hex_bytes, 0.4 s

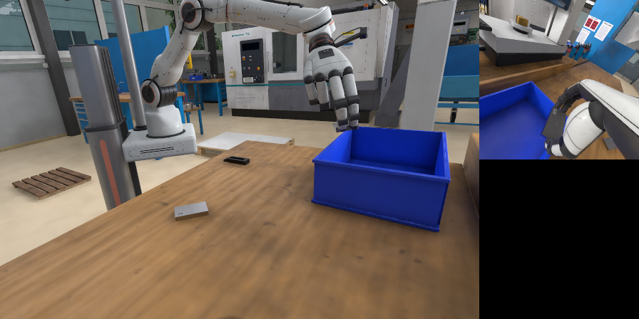R 249 151 648, 15 98 -14, -23 -10 -97, 74, tips 21 17 177, 34 112 178, 9 113 177, -14 60 80, -31 59 73. Camera 346, -2 34 94, 100 7 0

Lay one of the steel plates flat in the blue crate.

A7F799A5B90667B50E90E800800800800800800800800800800800800800800800
